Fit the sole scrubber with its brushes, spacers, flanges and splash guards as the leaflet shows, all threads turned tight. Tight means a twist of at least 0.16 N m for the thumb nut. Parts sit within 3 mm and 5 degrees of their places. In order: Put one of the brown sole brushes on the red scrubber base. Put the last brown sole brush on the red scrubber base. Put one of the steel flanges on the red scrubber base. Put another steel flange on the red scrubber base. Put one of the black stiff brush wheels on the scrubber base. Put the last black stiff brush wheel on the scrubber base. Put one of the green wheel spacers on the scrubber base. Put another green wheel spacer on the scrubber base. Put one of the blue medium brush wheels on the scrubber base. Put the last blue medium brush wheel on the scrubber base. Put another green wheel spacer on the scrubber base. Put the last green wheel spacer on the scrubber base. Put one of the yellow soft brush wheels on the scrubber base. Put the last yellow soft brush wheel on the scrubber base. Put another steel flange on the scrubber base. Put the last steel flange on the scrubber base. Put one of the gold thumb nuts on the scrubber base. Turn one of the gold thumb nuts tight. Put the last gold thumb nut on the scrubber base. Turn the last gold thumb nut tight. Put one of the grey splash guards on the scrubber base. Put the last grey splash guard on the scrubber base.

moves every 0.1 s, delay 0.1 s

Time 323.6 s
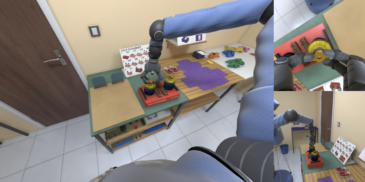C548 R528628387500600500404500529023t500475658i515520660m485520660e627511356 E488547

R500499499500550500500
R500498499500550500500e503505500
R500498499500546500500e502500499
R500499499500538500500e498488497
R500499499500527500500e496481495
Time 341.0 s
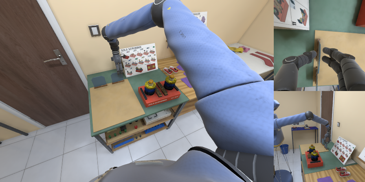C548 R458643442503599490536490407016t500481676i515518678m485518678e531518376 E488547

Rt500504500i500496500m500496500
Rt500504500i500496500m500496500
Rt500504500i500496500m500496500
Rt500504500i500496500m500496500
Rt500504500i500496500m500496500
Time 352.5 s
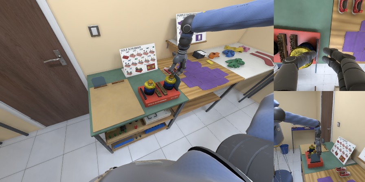C548 R585627415506600500594494534018t500479676i515520678m485519678e648507336 E488547

Re500503501
R500498499
hold
R499498499
hold
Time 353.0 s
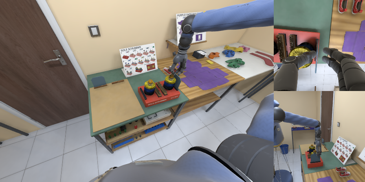C548 R585627415506600501594494534018t500479676i515520678m485519678e648507336 E488547

hold
hold
R500498499
hold
R500498499
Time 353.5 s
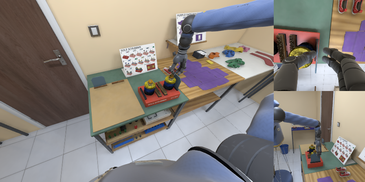C548 R585627415506600501594494534018t500479676i515520678m485519678e648507336 E488547

hold
Rm500501500
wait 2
R498497498
R497495498
R497490498
R497486498
R498483498
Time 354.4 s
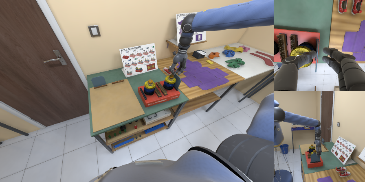C548 R585625415506600501594494534019t500479676i515520678m485520678e648506335 E488547

R499483499
R499489499
hold
hold
hold
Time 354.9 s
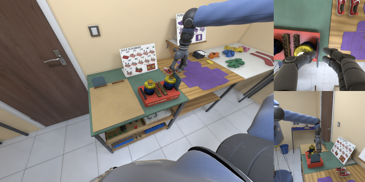C548 R584619415506600501594494534019t500479676i515520678m485520678e648504334 E488547

hold
hold
hold
R500500499
R500502500501501500500
R500504500
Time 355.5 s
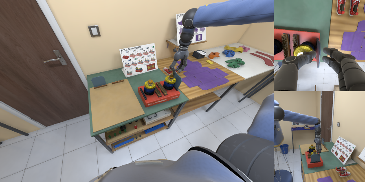C548 R585620415506600501594494534019t500479676i515520678m485520678e648504334 E488547

R499504499501502500500
R499504499
R499503499
R499503499
R499503499
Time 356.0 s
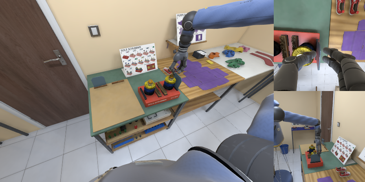C548 R585623415506600501595494532019t500479676i515520678m485520678e649506335 E488547

R500503499
R500503499
R499503498
R499503498
R499503499
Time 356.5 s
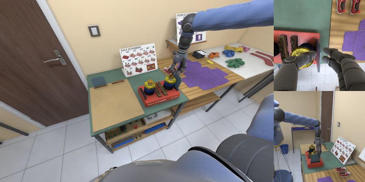C548 R585625415506600502595494532019t500479676i515520678m485520678e649507335 E488547

R499503499
R499502499
hold
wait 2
R498497499
R497496500
